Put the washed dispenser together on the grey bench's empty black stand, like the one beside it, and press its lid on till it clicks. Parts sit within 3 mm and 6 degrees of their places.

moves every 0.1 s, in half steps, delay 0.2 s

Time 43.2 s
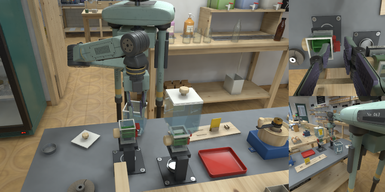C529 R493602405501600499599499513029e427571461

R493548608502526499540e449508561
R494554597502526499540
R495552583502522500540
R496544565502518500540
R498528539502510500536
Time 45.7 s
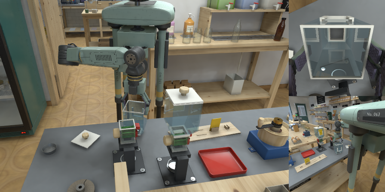C529 R490625440500600500598500482092e410578481

hold
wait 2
R500470498
R499440496500498500500
R495412486500492500500e515462500
R492402475500488500500e517460496
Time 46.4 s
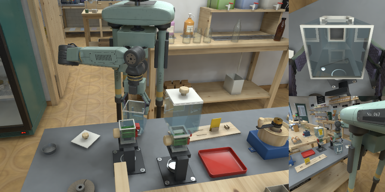C529 R490624440500600500598500482092e410577481

R490396465500484500500e521462489
R490400460500484500500e525466482
R489402454500484500500e530466479
R488408449500484502500
R488412441498484501500
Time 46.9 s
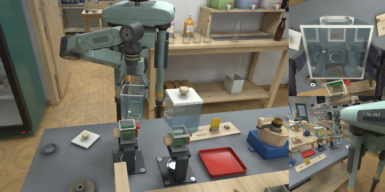C529 R487596432501600501600499494092e417566477

R491416432498484500500e545464468
R492428419498484500500e551456472
R494444410498484501500e556452473
R496472404498484501500e556468467
R496496402498486501500e552490460
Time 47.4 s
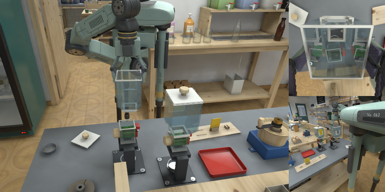C529 R485577417501600501600499507092e426558471

R497524423498490501500e530510464
R500536452498494501500e510518478
R501530480498496500500e498514491
hold
hold
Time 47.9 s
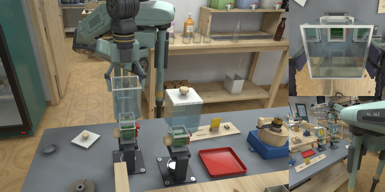C529 R484577397500600500598500518092e436557462

hold
hold
R500508500
R500514500
R498518500
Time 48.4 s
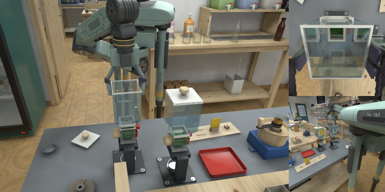C529 R484579396501600500598499519092e436557462

R498516500
R500512500
hold
hold
hold
